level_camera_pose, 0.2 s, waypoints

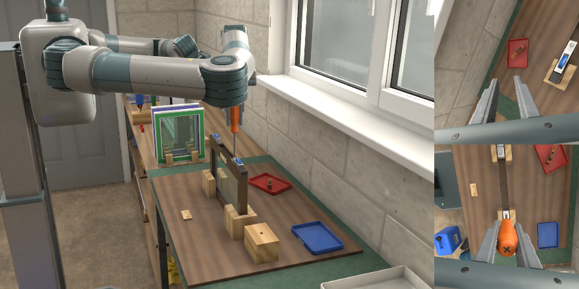R 48 407 1266, 0 100 3, 100 0 6, 27. L 22 428 1568, 55 83 3, -57 40 -72, 30. Base. Camera 782, -1 36 93, 100 1 0
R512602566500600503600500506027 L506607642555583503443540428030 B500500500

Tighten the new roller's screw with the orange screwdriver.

R512602566498600503580500561000 L505607642
